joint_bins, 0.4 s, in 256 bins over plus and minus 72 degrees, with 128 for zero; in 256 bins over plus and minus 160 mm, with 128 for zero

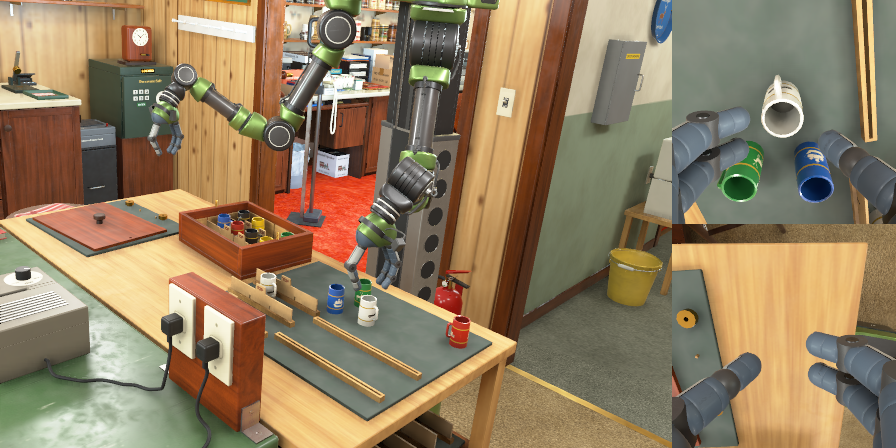R joints 30 19 104 27 -93 143, 555 -433 168, 0 0 -100, -96 -27 0, 30, tips 0 -24 146, 12 23 147, -12 23 147. L joints 45 14 100 30 -87 135, 478 532 106, 0 0 -100, 99 -12 0, 45, tips 0 32 145, 12 -31 146, -12 -31 147. Torso joints 693. Base. Camera 1301 1477 675, -57 -75 -34, -81 58 9

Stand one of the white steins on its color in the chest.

128 128 128 128 128 128 60 128 128 128 128 128 128 128 128 128 128 128 126 130 128 124 92 128 128 128 128 128 128 128 128 128 128 128 128 128
